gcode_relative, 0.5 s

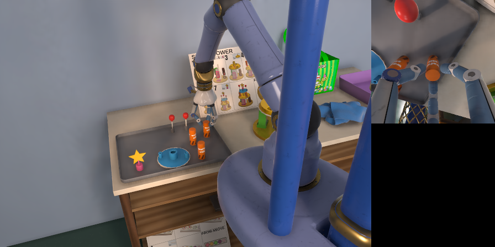R 530 -40 76, -1 0 -100, -34 -94 0, 31, tips 0 -23 147, 20 12 147, -21 12 146. Base. Camera -363 517 711, 76 -39 -52, -50 -86 -7

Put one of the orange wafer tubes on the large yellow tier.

G91 G1 X0.2 Y0.3 Z-7.0 A0.0 B0.0 C0.0 S7.2
M100 (thumb) 0.0 11.1 -4.0
M100 (index) -13.8 -7.7 -6.5
M100 (middle) 12.1 -7.1 -5.4
